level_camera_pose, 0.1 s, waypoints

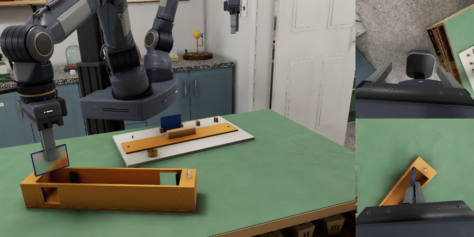R -279 268 563, -1 100 0, -62 0 79, 3. L 234 88 1308, 0 100 0, -27 0 -96, 110. Base. Camera 379, -2 34 94, 100 5 0
R430567391499600500438500579003 L559522577500600500473500404110 B500500500

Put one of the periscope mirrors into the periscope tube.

R430567391499600500438500579000
